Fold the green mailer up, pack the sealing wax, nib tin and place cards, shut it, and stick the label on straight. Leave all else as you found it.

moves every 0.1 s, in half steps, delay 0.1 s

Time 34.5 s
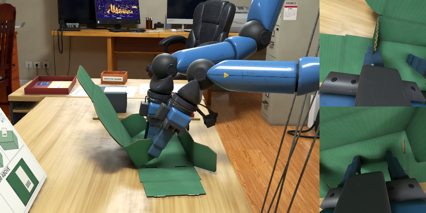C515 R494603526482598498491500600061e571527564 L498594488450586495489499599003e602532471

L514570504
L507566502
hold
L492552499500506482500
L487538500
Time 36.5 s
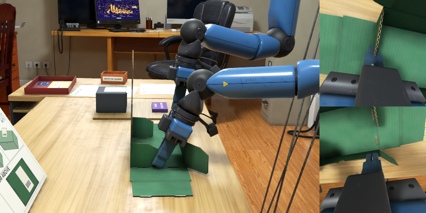C515 R516580543482598499493500600003e597532578 L500602489455589496492500600002e602532471

R576508561
R549540545
R521576527
R498596513
R481594503500500500500
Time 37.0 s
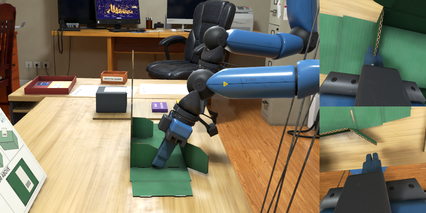C515 R532589557482598499493500600003e617529585 L500602489455589496492500600002e601532471

R461558504
R448518510500500503500
R441500514500500506500
R438500511
R429500498500500494500
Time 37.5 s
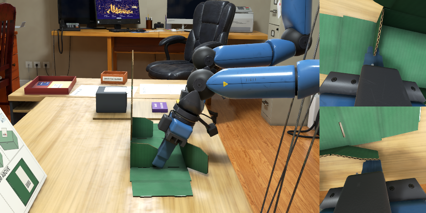C515 R522602560481598498493500600003e609531581 L500602489455589496492500600002e602532471

R424502479503500485500
R437504449502500475500
R458504428502500469500
R484500432502500472500
R504498449501500480500
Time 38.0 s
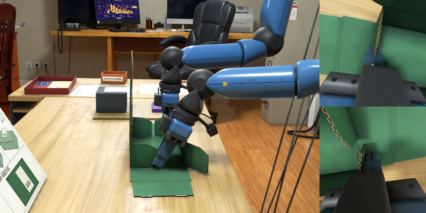C515 R506602551497600500493500600003e583531574 L500602489455589496492500600002e602532471

R516498460501500486500
R524500469501500492500
R523500478500500494500
R518502487
R491502508498500501500
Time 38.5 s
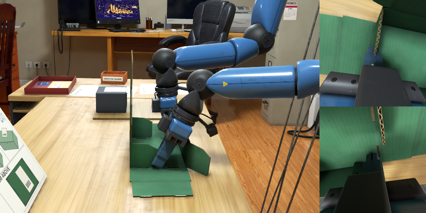C515 R510602540509600501492500600003e577529570 L500602489455589496492500600002e602532471

R470502529500500506500
R469502537498500510500
R480502544499500511500
R486500563501500510500
R486496581500500506500
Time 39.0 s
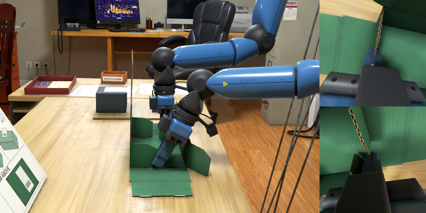C515 R506602547503600500492500600003e579530572 L500602489455589496492500600002e602532471

R479494589500500503500
R475498590
R468498588
R465498585
R465500585
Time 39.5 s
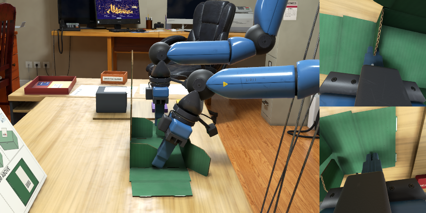C515 R500601571500600500492500600003e579530577 L500602489455589496492500600002e602532471

R466500580
R479500550
R492500515
R497500500
hold
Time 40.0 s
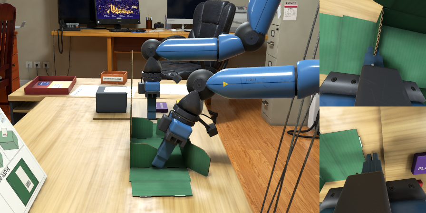C515 R494600587500600500492500600003e572528580 L500602489455589496492500600002e602532471

hold
hold
R497502500
R496504498
hold
hold
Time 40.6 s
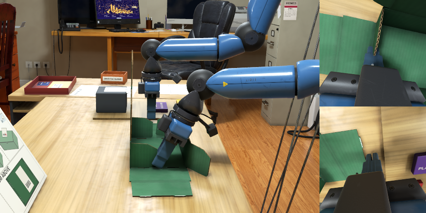C515 R494601587500600500492500600003e572528580 L500602489455589496492500600002e602532471

R497500500
hold
R494506500 L503520500
R490514498 L504522499
R490518498 L506524500
R495516497
R496512493
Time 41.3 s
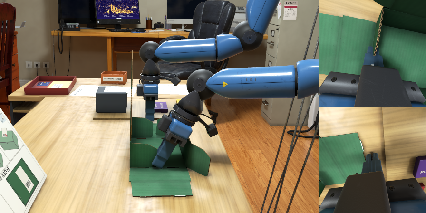C515 R493603587500600500492500600003e570528580 L500602489454589496492500600002e602532471

R498506486
R498496483
R500486487
R500478487
R500472484
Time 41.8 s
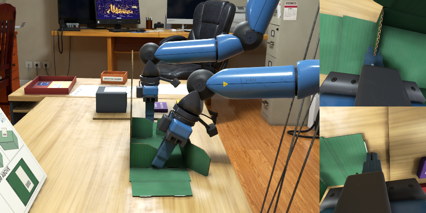C515 R493602585500600501492499600002e570528579 L500602489454589496492500600002e602532471

R500468482497500500500
R500466479
R499468472
R501474465
R502482459
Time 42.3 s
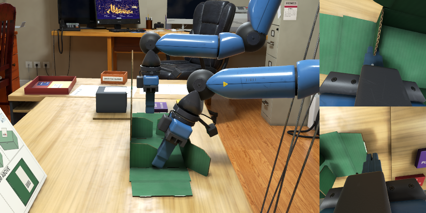C515 R493593581500600501493499600002e572528578 L500602489454589496492500600002e601532471

R500494455
R501506462
R500514476
hold
hold
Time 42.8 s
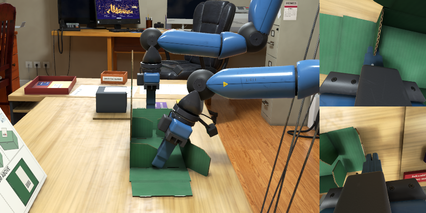C515 R494590572500600500493500600003e573529577 L500602489454589496492500600002e602532471

hold
R499502498500500500540
R499502498500500500540
R497502500500500500540
R497502500500500500540
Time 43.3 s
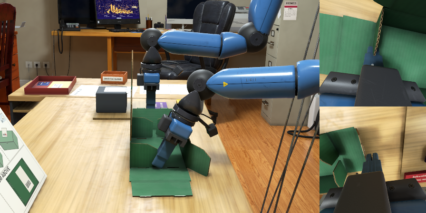C515 R494590572499600500493500600007e573529577 L500602489454589496492500600002e602532471

R497502500500500500539
hold
hold
hold
hold
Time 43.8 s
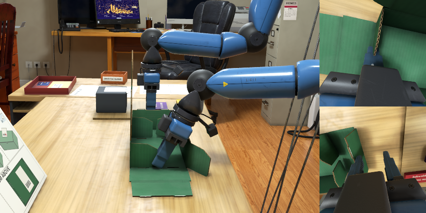C515 R494590572499600500493500600055e574529577 L500602489454589496492500600002e602532471

hold
R499512498
R497528500
R497540508
R496548520
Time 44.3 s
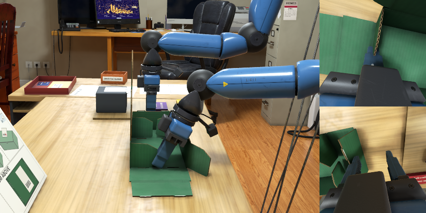C515 R494593572499600500493500600060e573529577 L500602489454589496492500600002e602532471

R497548521
R496540511
R496526498
R498514489
R500506487
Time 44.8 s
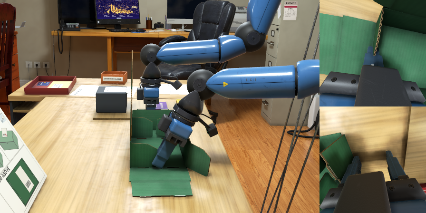C515 R493603576499600500493500600060e572528577 L500602489454589496492500600002e602532471

hold
hold
R500498494
R499492493
R499484490
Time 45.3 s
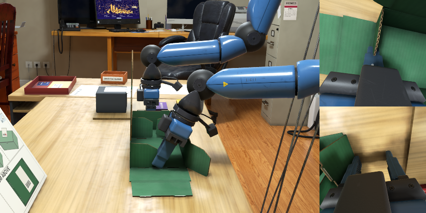C515 R493603575499600500493500600059e572528577 L500602489454589496492500600002e602532471

R499478490
R500472484499500498500
R501466480
R501464473
R502468469
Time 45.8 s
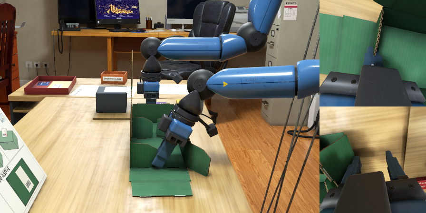C515 R494596573499600501493499600059e573528577 L500602489454589496492500600002e602532471

R501470462
R502474459
R502480456
R502486459
R501492465
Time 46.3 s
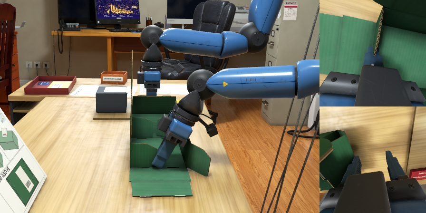C515 R494587565499600500493500600059e573529575 L500602489454589496492500600002e601532471

R501494470
R500486479
R498478483501500502500
R495484467499500514500
R494502450496500530500
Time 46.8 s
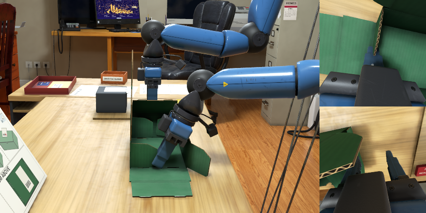C515 R495583558499600500493500600060e573529573 L500602489454589496492500600002e602532471

R490518445496500535500
R482528452497500537500
R476534466497500537500
R473536481499500535500 L504522499
R469540492497500537500 L500512500
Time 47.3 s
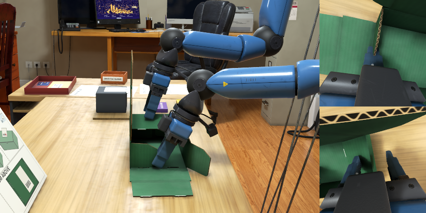C515 R492586545468595498493500600060e586531574 L500602489454589496491500600002e601532471

R472540498498500534500 L496500498
R484526500500500521500 L494498500
R494510502499500508500
hold
L502502499
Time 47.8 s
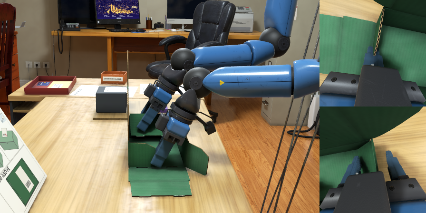C515 R487594544447585496493500600060e591532576 L499601489457590496492500600002e600532471

hold
hold
R497508500501500504460
R494516500501500510460
R496522501499500508460
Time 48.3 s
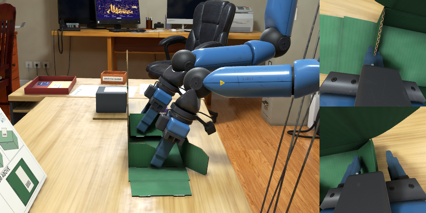C515 R486595544445583496493500600060e592532576 L499601489457590497492500600002e600532471

R498522501500500503460
R500516503500500500472
hold
R498502501
hold
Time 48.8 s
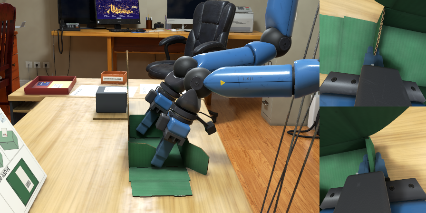C515 R486598544443582495492501600015e592532576 L499601489457590496492500600002e600532471

R498500501503500500500
hold
R497512500
R497526500
R500538500
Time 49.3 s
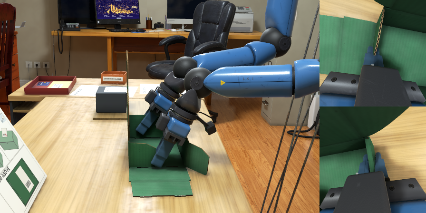C515 R486598544442581495492501600015e592532576 L499601489457590496492500600002e600532471

R501544502
R501540502
R500534500500502503507
R498524501
R498516501
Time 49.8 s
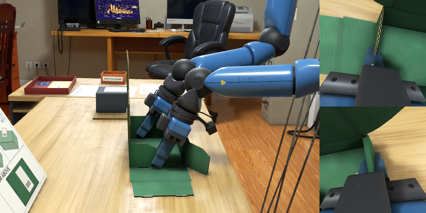C515 R486600544444583495492500600014e590531575 L500601489457590496492500600002e600532471

R498514501
hold
hold
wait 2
L514462501502500499514
L535422504
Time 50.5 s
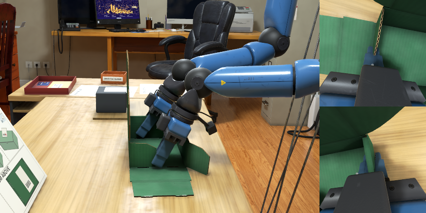C515 R486600544444583495492500600014e590531575 L500601489457590496492500600002e600532471

L546402508
L558406506506502498500
L580442489504500486500
L592476478503500476500
R500516503500500503500 L601496473505498472500
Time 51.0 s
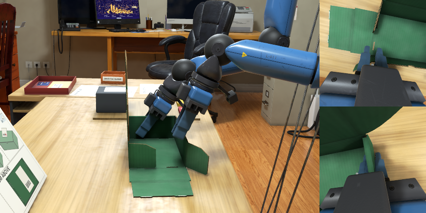C515 R486600544444583496492500600014e590531575 L515581488461592496491501600016e614531467

L598508473504498470500
L570540477502498477500
L532576485501500486500
L503596492501500492500
L485594495
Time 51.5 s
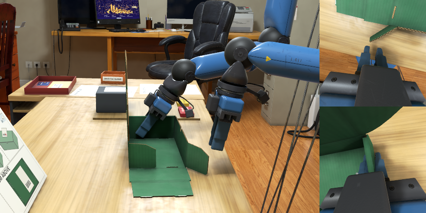C515 R486600544444583495492500600014e590531575 L536589481481598498491500600016e625529466

L465556488500500503500
L452516481
L445500476498500504500
R501516502 L439498479
L427500492502500496500
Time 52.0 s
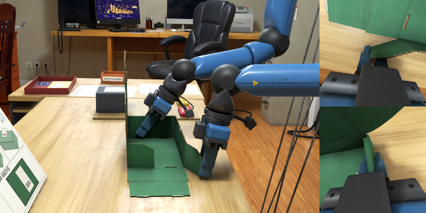C515 R486600544444583496493500600014e590531575 L527602477481598498490500600017e616531469

L418502510503500485500
L429502540502500475500
L447502564502500469500
L473500560502500472500
L494496548501500480500
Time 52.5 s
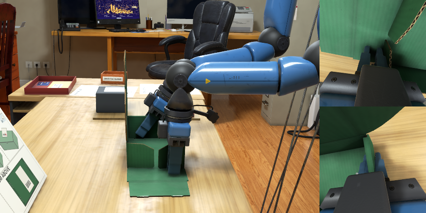C515 R486600544444583496493500600014e590531575 L509603484497600500491500600015e589530473

L510498542502500487500
L517500535502500490500
L518500527
L513500515
L494502490501500502500
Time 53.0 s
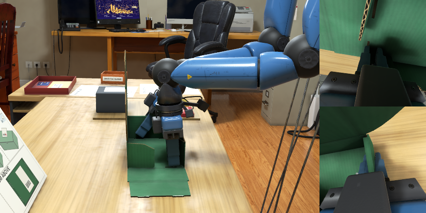C515 R486600544444583496493500600014e590531575 L512602494509600501491500600016e582529476

L474502467500500506500
L476502457498500510500
L486502454498500513500
L498498436499500508500
L502494416500500506500
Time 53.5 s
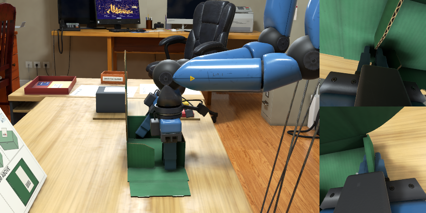C515 R486600544444583496492500600014e590531575 L508602486503600500491500600016e584530474

L498494409
L491498407
L484498408
L480500409
L480500409
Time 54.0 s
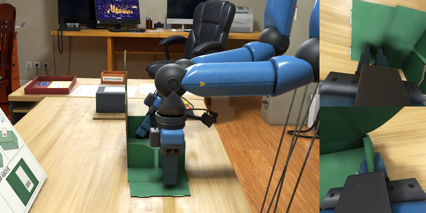C515 R486600544444583496492500600014e590531575 L507601462500600501491499600016e585530469

L482498415
L490498448
L494500484
hold
hold
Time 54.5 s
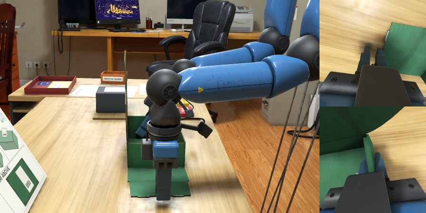C515 R486600544444583496492500600014e590531575 L504601445500600500491500600016e580528464

hold
hold
L500500500
hold
L498500501
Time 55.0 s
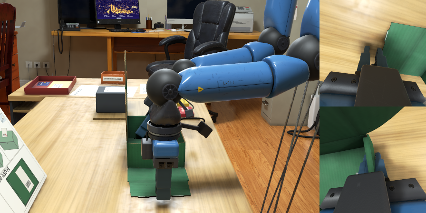C515 R486600544444583496492500600014e590531575 L504601445500600500491500600016e580528464

L498500501
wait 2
R501518502 L492510499500502500500
L487518498
L489518499
L494514502
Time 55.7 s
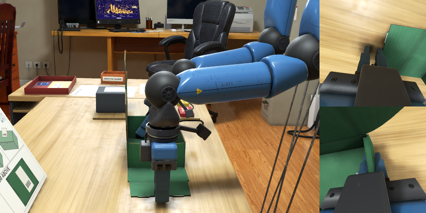C515 R486600544444583496492500600014e590531575 L503602445500600500492500600016e578528464

L496508511
L497502518
L497492515
L498482513
L497474515
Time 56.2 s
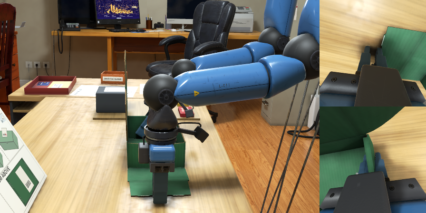C515 R486600544444583496492500600014e590531575 L502603447500600499491501600015e578528465

L497468518
L497466524
L495466528
L496470535
L494478542
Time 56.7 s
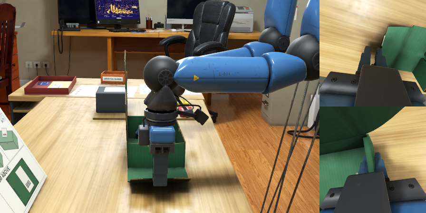C515 R486600544444583496492500600014e590531575 L502594450500600499491501600014e580528466

L495492552503502500500
L493502556
L495506536
hold
hold
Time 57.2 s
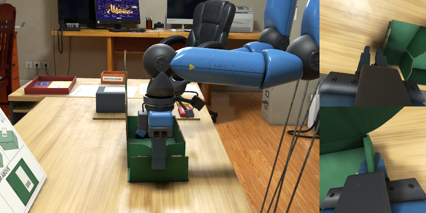C515 R486600544444583496492500600014e590531575 L501590461500600499492501600016e580529468

L498502501
hold
L498502501500500500540
L498502501500500500540
L498502501502500499540
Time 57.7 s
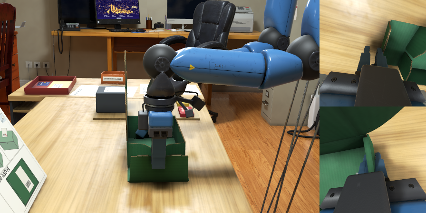C515 R486600544444583496492500600014e590531575 L501591461499600500492500600016e581529468

L498502501502500499540
L498502501500500500534
hold
hold
hold
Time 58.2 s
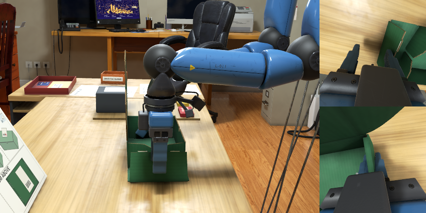C515 R486600544444583496492500600014e590531575 L501591461499600500492500600059e581529468

L497504500
L499516498
L496532495
L498546486
L499550477
L498544483
